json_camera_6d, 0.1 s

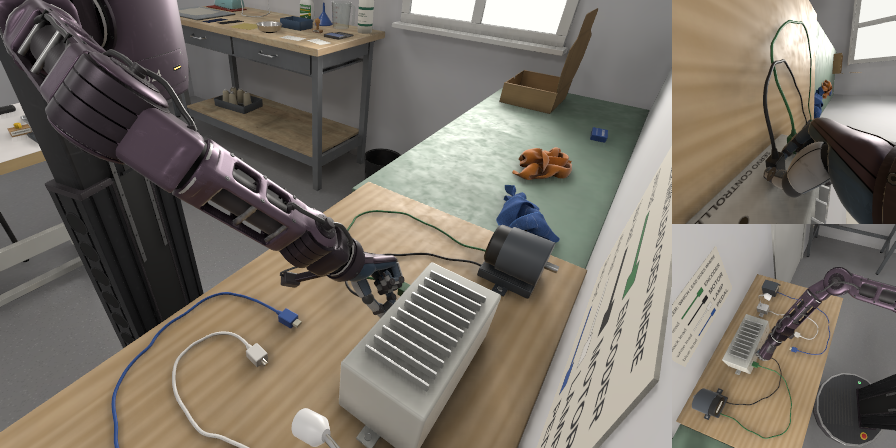R 86 134 632, 52 85 13, 45 -40 80, 7, tips 20 26 103, 13 53 105, 6 38 52, -8 36 47, -18 35 43. Camera 537, 3 -80 -59
{"arm": {"position": [0.086, 0.134, 0.632], "rotation": [-0.732, 0.355, 0.581, 0.445, -0.396, 0.803], "gripper": 0.007, "thumb": [0.020, 0.026, 0.103], "index": [0.013, 0.053, 0.105], "middle": [0.006, 0.038, 0.052], "ring": [-0.008, 0.036, 0.047], "little": [-0.018, 0.035, 0.043]}}

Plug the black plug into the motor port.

{"arm": {"position": [0.086, 0.137, 0.632], "rotation": [-0.685, 0.325, 0.652, 0.512, -0.421, 0.749], "gripper": 0.000, "thumb": [0.017, 0.053, 0.091], "index": [0.018, 0.024, 0.091], "middle": [0.006, 0.038, 0.052], "ring": [-0.008, 0.035, 0.047], "little": [-0.018, 0.035, 0.043]}}
